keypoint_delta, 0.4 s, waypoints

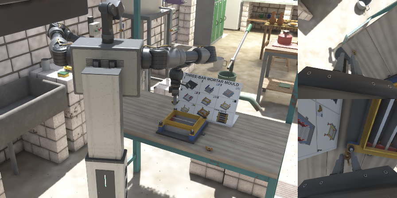R 188 960 1945, 0 100 1, -8 1 -100, 21. L -372 859 1967, 0 100 0, 98 0 22, 20. Base. Camera 1933, 0 43 90, 100 -1 0

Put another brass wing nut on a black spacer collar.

R504503486500499477501499518 L499500500 B500500500
